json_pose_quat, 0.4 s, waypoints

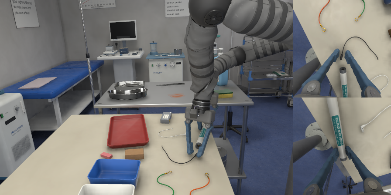R 414 143 19, 0 0 -100, 98 21 0, 24. L 368 362 24, 1 24 -97, 100 -3 0, 20. Camera 76 1056 492, 55 -77 -32, -82 -57 -5
{"right": {"position": [0.414, 0.143, 0.019], "rotation": [0.001, -0.628, -0.778, 0.000], "gripper": 0.024}, "left": {"position": [0.368, 0.362, 0.024], "rotation": [0.085, -0.712, -0.691, -0.088], "gripper": 0.020}}

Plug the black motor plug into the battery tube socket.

{"right": {"rotation": [0.002, -0.628, -0.778, -0.001], "gripper": 0.000}, "left": {"position": [0.368, 0.362, 0.012], "rotation": [0.085, -0.712, -0.691, -0.089], "gripper": 0.008}}
